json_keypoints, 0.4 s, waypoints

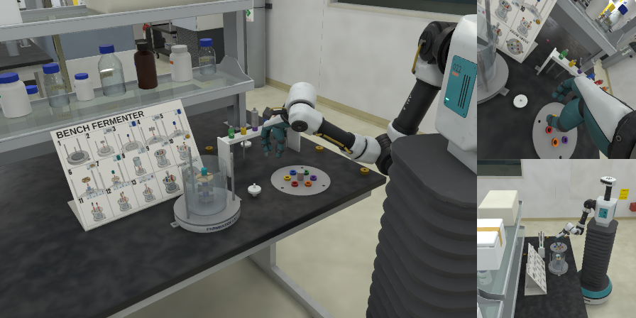R 397 -359 146, 1 1 -100, 47 -88 0, 39, tips 15 20 124, 24 74 125, 6 75 125, -10 40 66, -22 39 59. Base. Camera 567 758 710, -5 -88 -46, -100 7 -4
{"arm": {"points": [395.3, -360.4, 265.9, 383.3, -333.1, 145.9, 411.0, -385.8, 145.9], "thumb": [15.2, 19.9, 124.0], "index": [24.1, 74.1, 125.0], "middle": [6.4, 74.6, 125.1], "ring": [-10.0, 39.9, 66.2], "little": [-21.5, 39.1, 59.4]}, "base": [0.0, 0.0, 0.000]}

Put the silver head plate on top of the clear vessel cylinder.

{"arm": {"points": [297.9, -393.4, 183.0, 296.9, -372.8, 61.0, 301.0, -432.8, 65.8], "thumb": [15.4, 19.0, 123.8], "index": [24.2, 74.6, 125.0], "middle": [6.3, 74.7, 125.8], "ring": [-10.1, 39.7, 66.5], "little": [-21.3, 39.2, 59.6]}, "base": [-0.1, 0.0, 0.000]}
